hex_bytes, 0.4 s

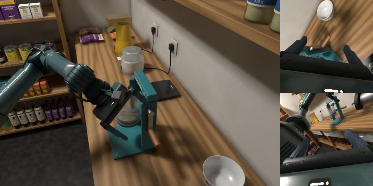R -427 486 24, 43 7 90, 85 29 -43, 110. L -19 438 452, 65 76 5, -60 56 -57, 110. Camera 1625, -1 60 80, 100 1 0

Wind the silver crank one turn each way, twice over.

8008008008008008000007D093EA6482D43BBA3000
